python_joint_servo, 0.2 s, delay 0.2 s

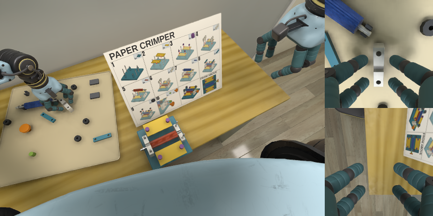R joints 101 91 -76 130 106 -109 28, 323 -342 305, 0 0 -100, 97 24 0, 40, tips 19 -28 131, 19 28 131, -19 28 131, -19 -28 132. L joints 92 52 -119 87 -87 63 -20, 502 310 47, 0 0 -100, 59 -81 0, 28, tips 19 22 130, 19 -22 131, -19 -22 131, -19 22 131. Torso joints 762. Base. Head -13 63. Camera 114 -14 602, 44 -10 -89, -22 -98 0
right.servo_j([1.755, 1.595, -1.323, 2.278, 1.855, -1.900, 0.485])
right.gripper.move(0.040)
right.move_thumb(0.019, -0.028, 0.131)
right.move_index(0.019, 0.028, 0.131)
right.move_middle(-0.019, 0.028, 0.131)
right.move_ring(-0.019, -0.028, 0.132)
left.servo_j([1.613, 0.908, -2.077, 1.517, -1.517, 1.102, -0.348])
left.gripper.move(0.028)
left.move_thumb(0.019, 0.022, 0.130)
left.move_index(0.019, -0.022, 0.131)
left.move_middle(-0.019, -0.022, 0.131)
left.move_ring(-0.019, 0.022, 0.131)
torso.move(0.762)
base.move(0.000, 0.000, 0.000)
head.move(-0.221, 1.101)

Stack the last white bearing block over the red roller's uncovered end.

left.servo_j([1.583, 0.893, -2.079, 1.495, -1.523, 1.076, -0.351])
left.gripper.move(0.020)
left.move_thumb(0.019, 0.018, 0.130)
left.move_index(0.019, -0.018, 0.131)
left.move_middle(-0.019, -0.018, 0.131)
left.move_ring(-0.019, 0.018, 0.131)
